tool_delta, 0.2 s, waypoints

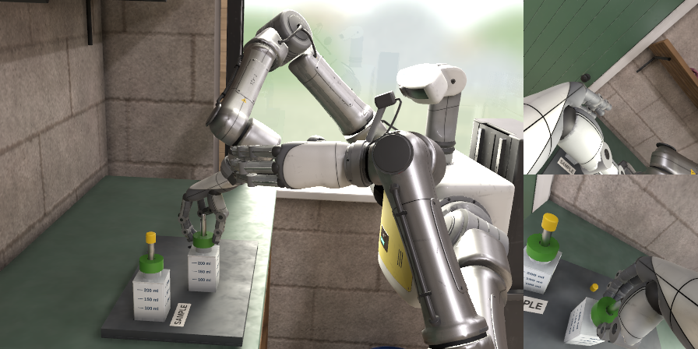R -105 472 1118, 0 100 1, -92 0 39, 36, tips 14 24 134, 26 75 135, 7 75 136, -11 47 60. L 25 227 887, -42 14 90, 90 -9 44, 104, tips 9 10 133, 25 -112 135, 7 -113 135, -11 -113 131. Camera 1466, 1 29 96, 100 -3 0

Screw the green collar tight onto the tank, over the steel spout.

R500500500500501509485t502543483i498478494m499479491r500499500 L500500500500500500500
